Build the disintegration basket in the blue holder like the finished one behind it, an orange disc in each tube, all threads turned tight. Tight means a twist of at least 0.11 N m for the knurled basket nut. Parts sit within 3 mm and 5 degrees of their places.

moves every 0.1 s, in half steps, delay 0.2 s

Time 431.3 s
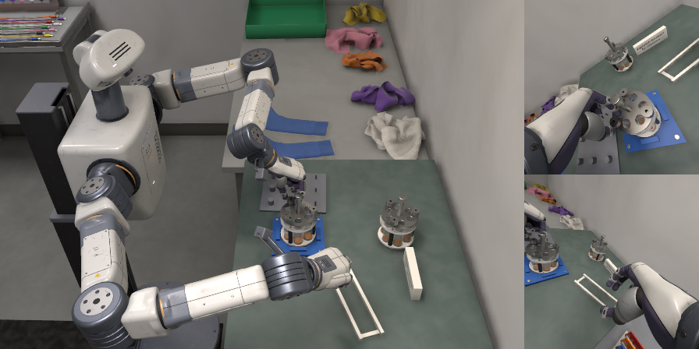C541 R527723429501595531584482551038t514520625i524573625m506573625r490540566l478539560e427697390 L513740509500600500401500483003t501466624i529441626m507455571r490459564l478460558e495689588

Lt513505500i488496500
Lt508499499i493502499
Lt504493499i499508499
Lt501489498i501512498
Lt499490498i502510498
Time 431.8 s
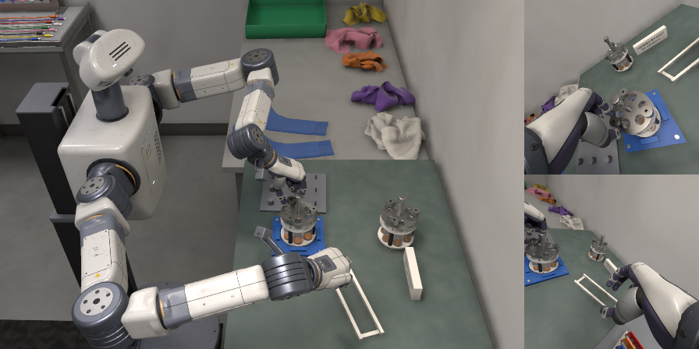C541 R527723429501595531584482551038t514520625i524573625m506573625r490540566l478539560e427697390 L513741509500600500401500483011t516471624i515435625m507455571r490459564l478460558e495689588

Lt498491498
Lt497491498
Lt497490498i503509497
Lt496490498i504510497
Lt496489498i505510497
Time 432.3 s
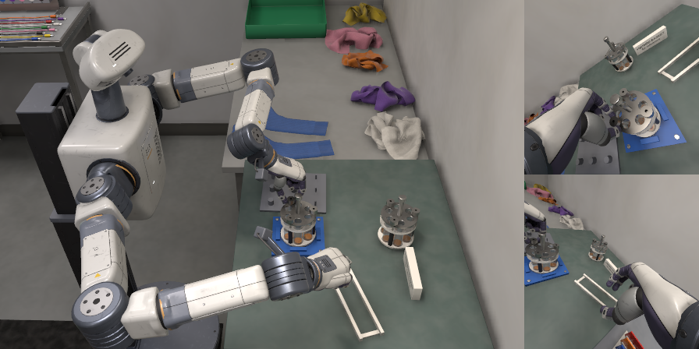C541 R527723429501595531584482551038t514520625i524573625m506573625r490540566l478539560e427697390 L513740509500600500401500483007t514469624i517438625m507455571r490459564l478460558e495689588

Lt496488498i504511498
Lt497487498i503512497
hold
Lt496497499i502503499
Lt496500500i503500500
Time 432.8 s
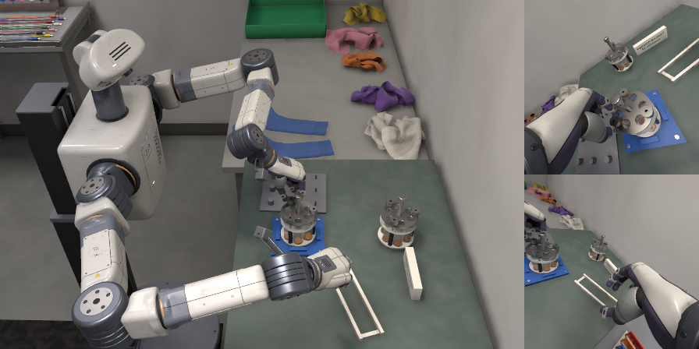C541 R527723429501595531584482551038t514520625i524573625m506573625r490540566l478539560e427697390 L513740509500600500401500483002t506465625i525441626m507455571r490459564l478460558e495689588

Lt495502500i504499500
Lt499504500i501497500
Lt505506500i495494500
Lt512507500i489493500
Lt514506500i487495500
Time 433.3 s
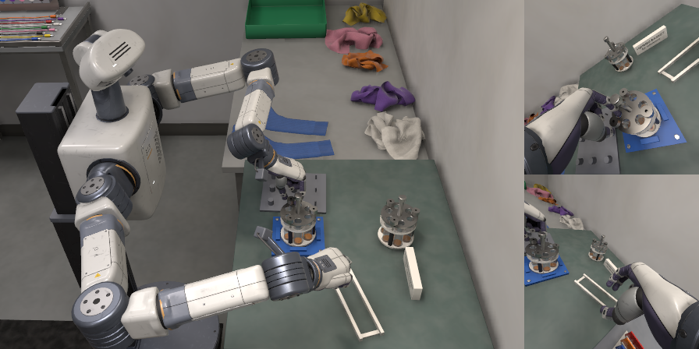C541 R527723429501595531584482551038t514520625i524573625m506573625r490540566l478539560e427697390 L513740509500600500401500483006t502468624i528439626m507455571r490459564l478460558e495689588

Lt510501499i491499499
Lt505495499i497505499
Lt502490498i501510498
Lt501489498i502511498
Lt498491498
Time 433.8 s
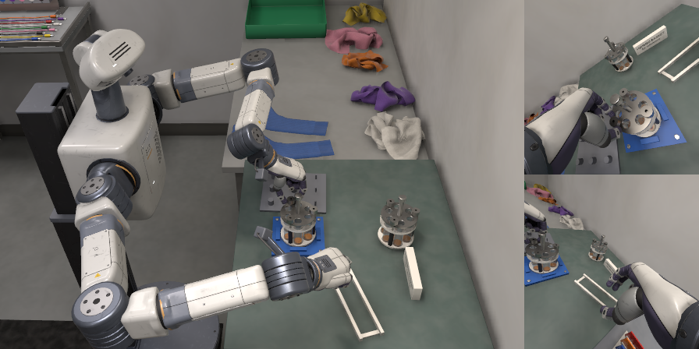C541 R527723429501595531584482551038t514520625i524573625m506573625r490540566l478539560e427697390 L513740509500600500401500483008t516469624i516438625m507455571r490459564l478460558e495689588

Li501509498
Lt497491498i502509498
Lt496490498i503510497
Lt496489498i505510497
Lt496488498i505511497
Lt497487498
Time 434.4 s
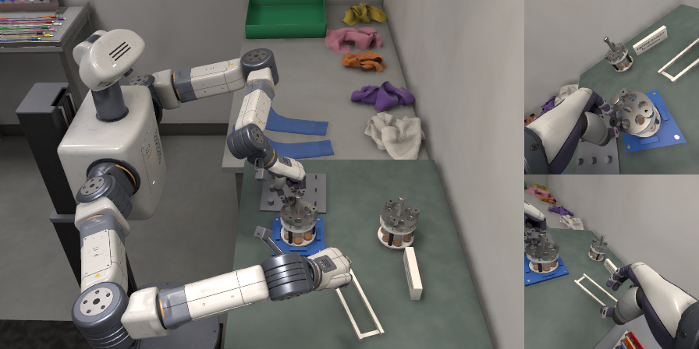C541 R527723429501595531584482551038t514520625i524573625m506573625r490540566l478539560e427697390 L513740509500600500401500483007t513468624i518439626m507455571r490459564l478460558e495689588

Lt498487498i501511497
Li500511497
Lt496499500i503502500
Lt495502500i505499500
Lt497503500i503498500
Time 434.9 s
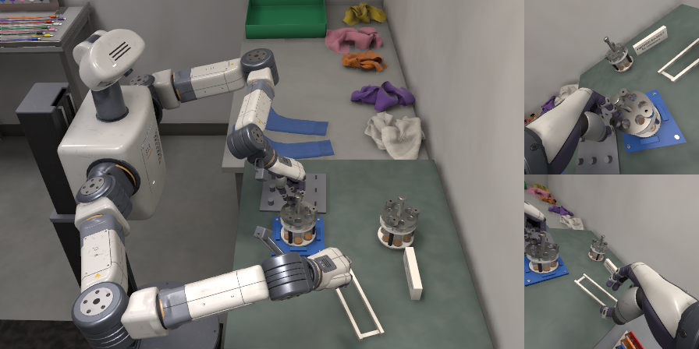C541 R527723429501595531584482551038t514520625i524573625m506573625r490540566l478539560e427697390 L513740509500600500401500483000t505464624i526442626m507455571r490459564l478460558e495689588

Lt502506500i498495500
Lt509507500i491493500
Lt514507500i487494500
Lt512503500i489498500
Lt507498499i494503499
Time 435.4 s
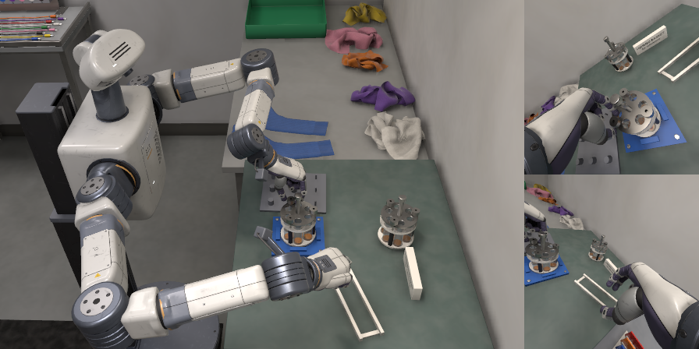C541 R527723429501595531584482551038t514520625i524573625m506573625r490540566l478539560e427697390 L513741509500600500401500483010t507470625i523436626m507455571r490459564l478460558e495689588

Lt503492498i499508498
Lt501489498i501511498
Lt498490498
Li502509498
Lt497491498
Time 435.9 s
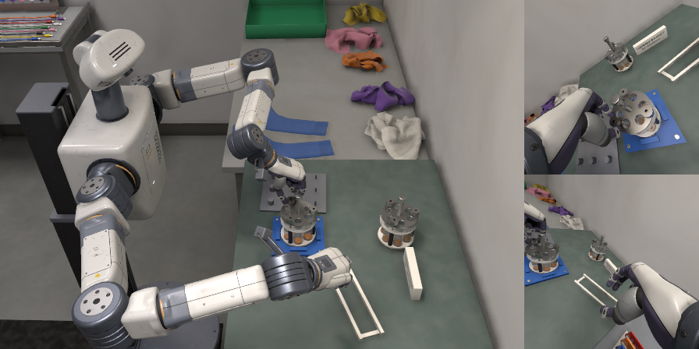C541 R527723429501595531584482551038t514520625i524573625m506573625r490540566l478539560e427697390 L513741509500600500401500483008t516469624i515438625m507455571r490459564l478460558e495689588

Lt497490498i504510497
Lt496489498i504510497
Lt496488498i505510497
Lt497488498i504511497
Lt498487498i503512497
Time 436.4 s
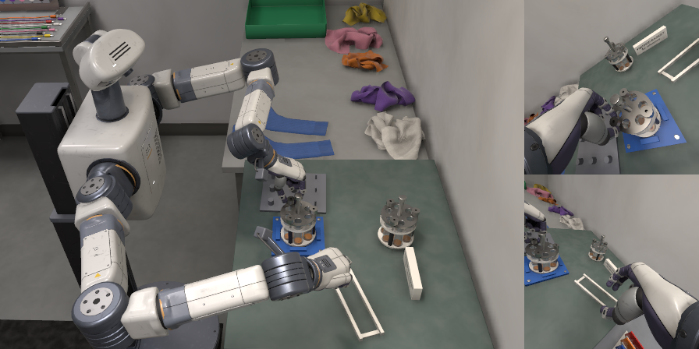C541 R527723429501595531584482551038t514520625i524573625m506573625r490540566l478539560e427697390 L513740509500600500401500483006t512468625i520439626m507455571r490459564l478460558e495689588

hold
Lt496497500i502503500
Lt495501500i503499500
Lt495502500i503498500
Lt500505499i500496499
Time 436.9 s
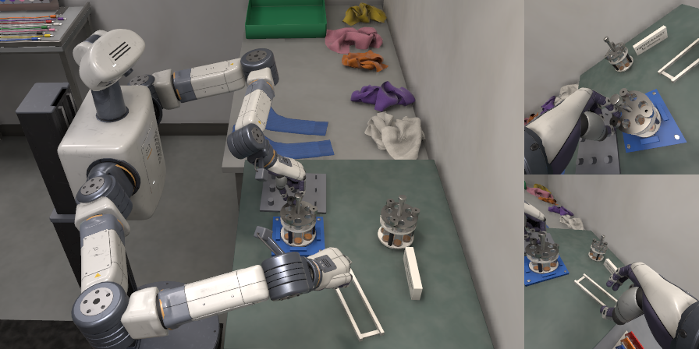C541 R527723429501595531584482551038t514520625i524573625m506573625r490540566l478539560e427697390 L513740509500600500401500483000t503464625i527442626m507455571r490459564l478460558e495689588

Lt507507500i494494500
Lt513507500i488493500
Lt514505500i488495500
Lt509500499i492501499
Lt504494499i498507499
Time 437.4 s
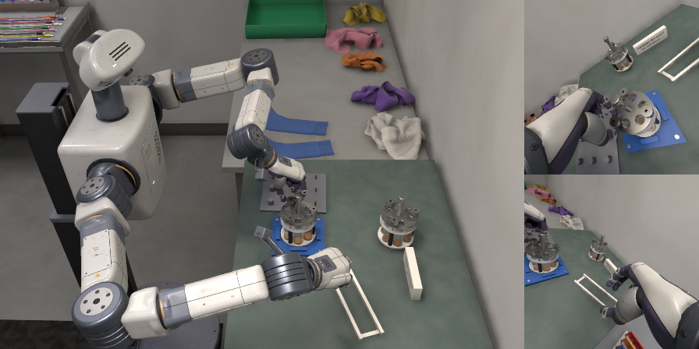C541 R527723429501595531584482551038t514520625i524573625m506573625r490540566l478539560e427697390 L513741509500600500401500483012t510472625i520435626m507455571r490459564l478460558e495689588

Lt501489498i501511498
Lt498490498i501511498
Lt498491498i501509498
Lt498491498i502509498
Lt497490498i503509498
Lt496490498i504510497
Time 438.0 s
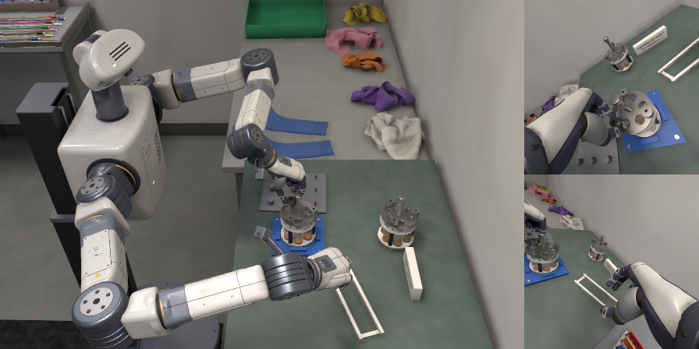C541 R527723429501595531584482551038t514520625i524573625m506573625r490540566l478539560e427697390 L513740509500600500401500483007t515469624i515439625m507455571r490459564l478460558e495689588

Lt496489498i505510497
Lt496488498i504511497
Lt497487498i503511497
Li501511497
Lt496497500i503503500
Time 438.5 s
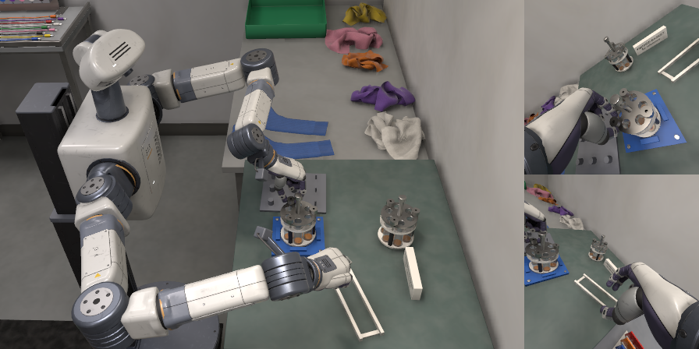C541 R527723429501595531584482551038t514520625i524573625m506573625r490540566l478539560e427697390 L513740509500600500401500483005t509467625i522440626m507455571r490459564l478460558e495689588

Lt496499500i503501500
Lt495502500i504499500
Lt498503499i502498499
Lt504506500i497494500
Lt511507500i490493500
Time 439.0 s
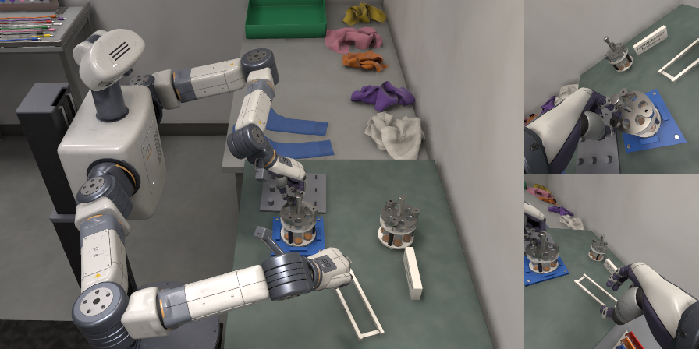C541 R527723429501595531584482551038t514520625i524573625m506573625r490540566l478539560e427697390 L513740509500600500401500483001t502465625i528442626m507455571r490459564l478460558e495689588

Lt514506500i486494500
Lt511502500i490499500
Lt506497499i496504499
Lt502491498i500510498
Lt500489498i501511498
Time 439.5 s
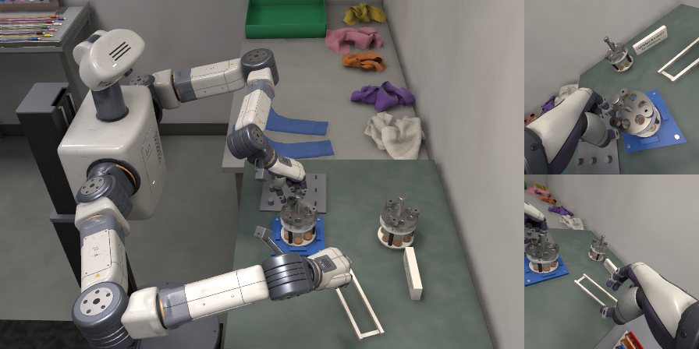C541 R527723429501595531584482551038t514520625i524573625m506573625r490540566l478539560e427697390 L513741509500600500401500483013t515472624i516434626m507455571r490459564l478460558e495689588

Lt498491498i501509498
Lt498491498i502509498
Lt497491498i503509498
Lt497490498i504509498
Lt496489498i504510497
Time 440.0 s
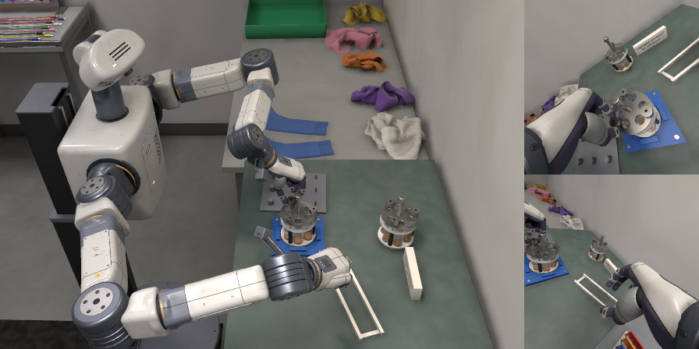C541 R527723429501595531584482551038t514520625i524573625m506573625r490540566l478539560e427697390 L513740509500600500401500483007t515469624i516439625m507455571r490459564l478460558e495689588

Lt496488498i504511497
Lt496488498i503511497
Lt498487498i502512497
hold
Lt497498500i503502500
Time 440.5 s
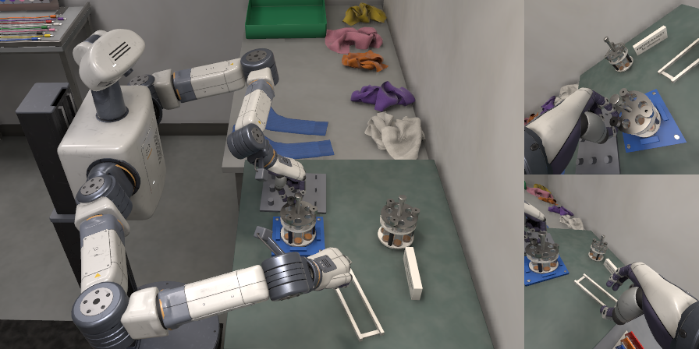C541 R527723429501595531584482551038t514520625i524573625m506573625r490540566l478539560e427697390 L513740509500600500401500483003t507466625i524441626m507455571r490459564l478460558e495689588

Lt495501500i504499500
Lt496502499i504498499
Lt501505499i499496499
Lt508507500i493493500
Lt513507500i487493500
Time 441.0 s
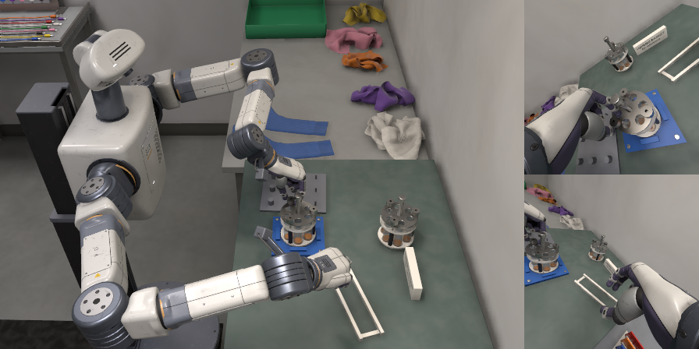C541 R527723429501595531584482551038t514520625i524573625m506573625r490540566l478539560e427697390 L513741509500600500401500483002t501465624i529441625m507455571r490459564l478460558e495689588

Lt513505500i488496500
Lt508499500i493502500
Lt503493499i498508499
Lt501489498i501512498
Lt498490498i501510498
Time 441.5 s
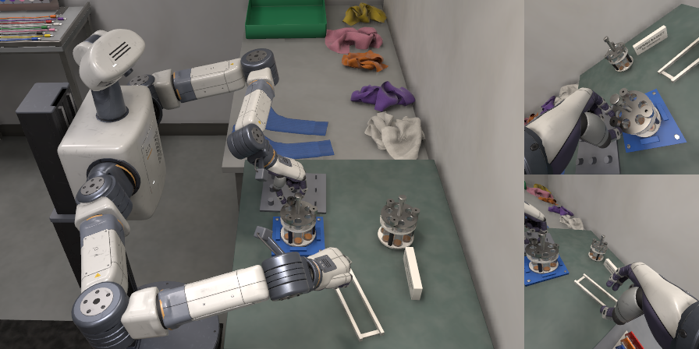C541 R527723429501595531584482551038t514520625i524573625m506573625r490540566l478539560e427697390 L513741509500600500401500483012t516471624i515435625m507455571r490459564l478460558e495689588

Li502509498
Lt497491498
Lt497490498i504509497
Lt496490498i504510497
Lt496489498i505510497
Lt497488498i504511497
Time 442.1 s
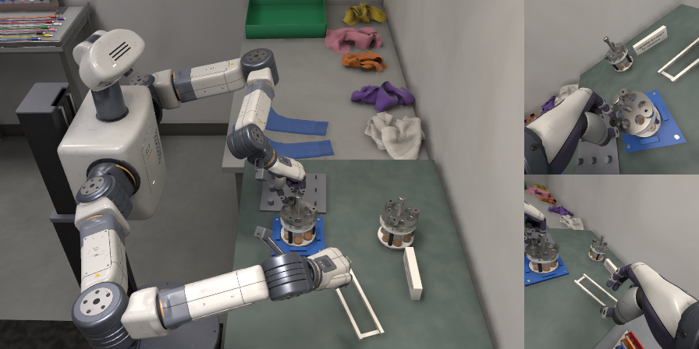C541 R527723429501595531584482551038t514520625i524573625m506573625r490540566l478539560e427697390 L513740509500600500401500483007t514469624i517439626m507455571r490459564l478460558e495689588

Lt498487498i503511497
Lt499488498i500511497
Lt496497500i502503500
Lt495500500i503500500
Lt495502500i504499500
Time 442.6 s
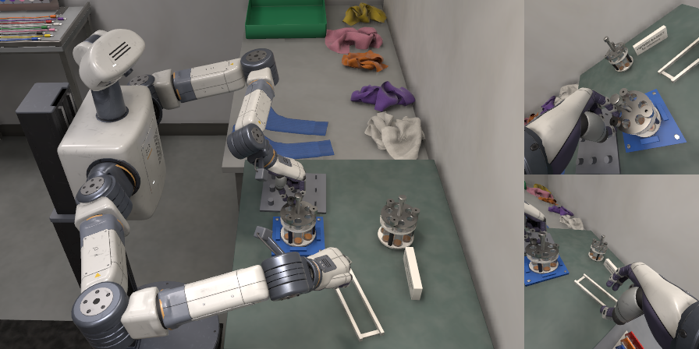C541 R527723429501595531584482551038t514520625i524573625m506573625r490540566l478539560e427697390 L513740509500600500401500483002t506465625i526441625m507455571r490459564l478460558e495689588

Lt499504499i501497499
Lt505506500i495494500
Lt512507500i489493500
Lt514506500i487495500
Lt510501500i491500500
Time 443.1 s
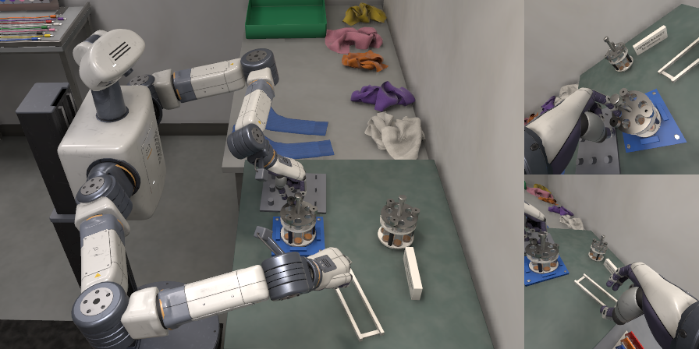C541 R527723429501595531584482551038t514520625i524573625m506573625r490540566l478539560e427697390 L513740509500600500401500483006t502468624i528439625m507455571r490459564l478460558e495689588

Lt505495499i497505499
Lt502490498i501510498
Lt501489498i502511498
Lt498491498
hold
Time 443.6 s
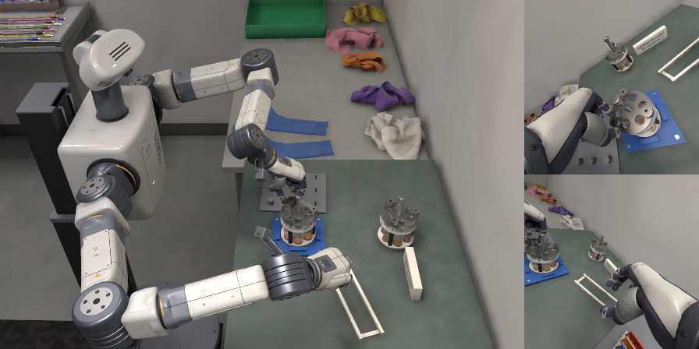C541 R527723429501595531584482551038t514520625i524573625m506573625r490540566l478539560e427697390 L513741509500600500401500483007t516469624i516438625m507455571r490459564l478460558e495689588

Lt497491498i502509498
Lt496490498i503509497
Lt496489498i505510497
Lt496488498i505511497
Lt497487498
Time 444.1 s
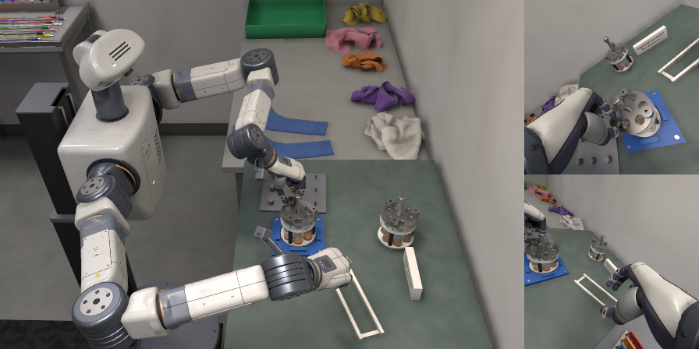C541 R527723429501595531584482551038t514520625i524573625m506573625r490540566l478539560e427697390 L513740509500600500401500483006t512468625i519439626m507455571r490459564l478460558e495689588

Li501511497
Lt500488498i500511497
Lt496499499i503502499
Lt495501500i505499500
Lt497503500i503497500
